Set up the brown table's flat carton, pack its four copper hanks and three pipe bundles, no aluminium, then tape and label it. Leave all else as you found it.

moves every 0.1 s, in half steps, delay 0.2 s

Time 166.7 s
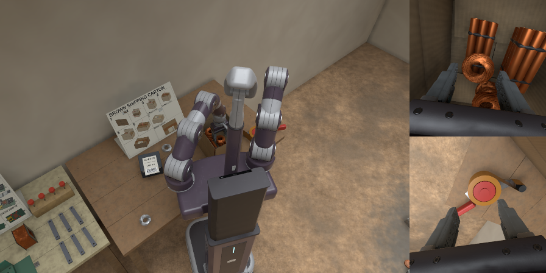C552 R576825528503599514402500521063e565708484 L516857531506600503411507454064e495747490

R416490554508452490486 L484392493
R396486568510440489500 L485388495
R393486570510438489492 L483394494498506501504
R393488570510438489500 L467426491500528504500
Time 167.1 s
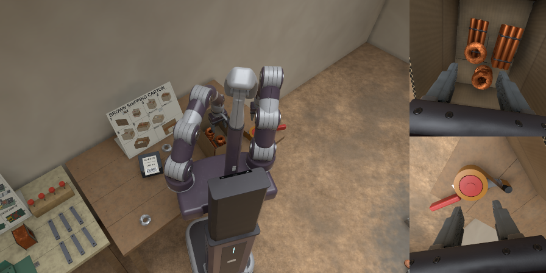C552 R565824536504598518400504498048e561709486 L513834529506600504411507454064e490731482

R393488570510438489492 L449462488502550508504
R391488571511438491500 L438478490502562508500
R390488569511438491492 L437484488502566508503
R390488569511436491500 L440488489501566506500
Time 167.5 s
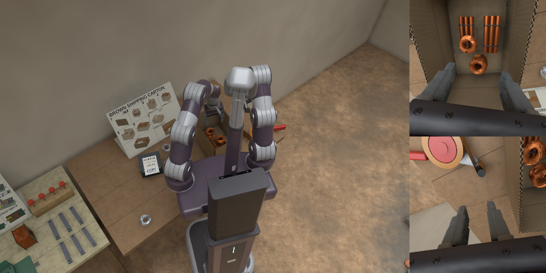C552 R542822551503597525412514455032e550712491 L505821527504600504403505478072e485721475

R390490569511436491492 L442492488501564506504
R392492568511438491500 L443494490501564506500
R393494567513438490493 L446494490499564505504
R392496568513438490500 L447496489498564504500
